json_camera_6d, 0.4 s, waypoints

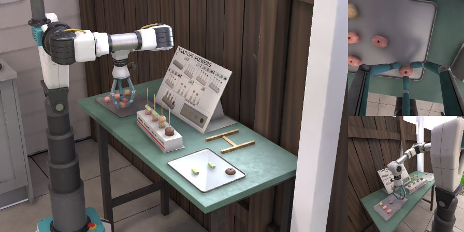R -246 -57 2604, 1 89 45, 24 43 -87, 26, tips 0 -20 199, 17 10 199, -17 10 199. Base. Camera 1156, -1 -89 -45
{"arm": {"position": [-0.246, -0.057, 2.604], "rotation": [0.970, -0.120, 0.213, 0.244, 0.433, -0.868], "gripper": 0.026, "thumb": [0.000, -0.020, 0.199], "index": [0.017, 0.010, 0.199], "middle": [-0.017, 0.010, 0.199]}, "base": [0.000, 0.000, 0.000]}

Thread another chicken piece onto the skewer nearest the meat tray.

{"arm": {"position": [-0.208, -0.123, 2.524], "rotation": [0.990, -0.071, 0.119, 0.138, 0.440, -0.887], "gripper": 0.011, "thumb": [0.000, -0.015, 0.198], "index": [0.010, 0.007, 0.197], "middle": [-0.010, 0.005, 0.197]}, "base": [0.000, 0.000, 0.000]}
